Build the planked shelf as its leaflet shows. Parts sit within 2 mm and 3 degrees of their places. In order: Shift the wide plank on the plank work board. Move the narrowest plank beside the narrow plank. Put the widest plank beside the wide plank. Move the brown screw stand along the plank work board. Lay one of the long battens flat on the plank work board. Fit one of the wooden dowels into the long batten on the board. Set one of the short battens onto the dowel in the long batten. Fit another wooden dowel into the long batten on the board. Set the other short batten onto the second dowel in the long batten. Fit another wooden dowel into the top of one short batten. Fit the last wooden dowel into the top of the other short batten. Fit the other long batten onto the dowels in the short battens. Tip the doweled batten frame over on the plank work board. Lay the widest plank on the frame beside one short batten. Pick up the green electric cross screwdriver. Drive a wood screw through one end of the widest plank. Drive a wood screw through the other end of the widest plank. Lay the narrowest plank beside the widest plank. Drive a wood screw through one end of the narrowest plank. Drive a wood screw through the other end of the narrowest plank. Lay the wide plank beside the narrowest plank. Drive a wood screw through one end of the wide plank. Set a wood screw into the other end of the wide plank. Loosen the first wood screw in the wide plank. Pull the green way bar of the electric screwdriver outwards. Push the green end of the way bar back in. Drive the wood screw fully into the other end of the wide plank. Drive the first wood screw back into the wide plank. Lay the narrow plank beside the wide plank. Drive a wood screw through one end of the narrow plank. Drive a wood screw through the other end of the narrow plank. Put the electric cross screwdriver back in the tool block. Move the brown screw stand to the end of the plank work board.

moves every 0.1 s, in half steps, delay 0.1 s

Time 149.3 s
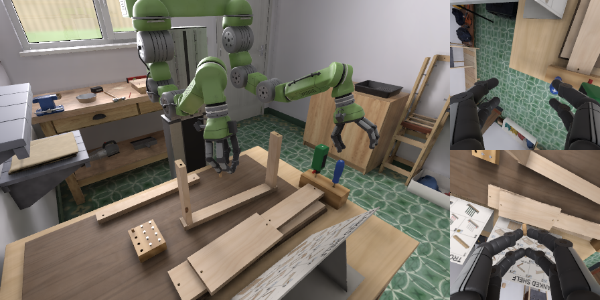C532 R504594383514595474559513579004t518491646i518510647m482506646r482493646e457572455 L617603425532588464435548559089t518552647i518448647m482448647r482552647e550576503

R594452568501518495500e550464511
R593458571503520494500
R590466578506520494500
R587472584506518494500
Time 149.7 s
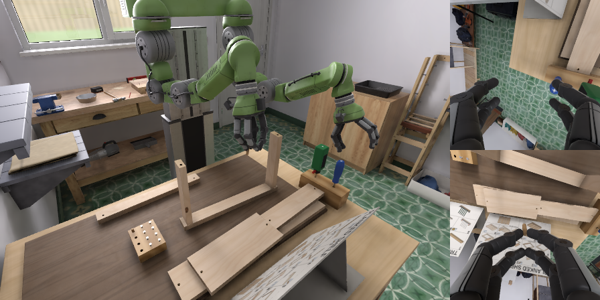C532 R524584396513595473570510571004t518491646i518510647m482506646r482493646e467564458 L617603425532588464435548559089t518552647i518448647m482448647r482552647e550576503

R580480592503516494500
R574488598505516493500
R565496606505518493500
R555504609506516494500
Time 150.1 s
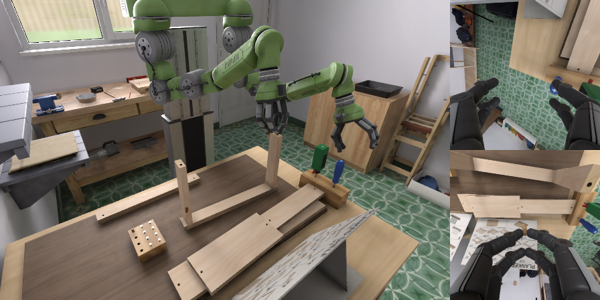C532 R541580414513596474579506561004t518491646i518510647m482506646r482493646e474557465 L617603425532588464435548559089t518552647i518448647m482448647r482552647e550576503

R543518607506514494500e517512538 Le502496496
R533528599506514494500e514526536 Le501494497
R520540576
R510542550503504498500
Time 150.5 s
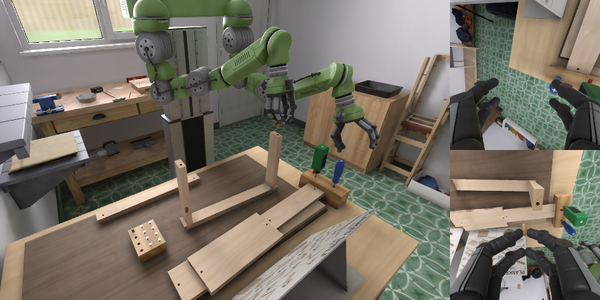C532 R552583436514596476585501552004t518491646i518510647m482506646r482493646e478559473 L617603425532588464435548559089t518552647i518448647m482448647r482552647e550576503

R500542525
R498534508
R497520502
R497506499
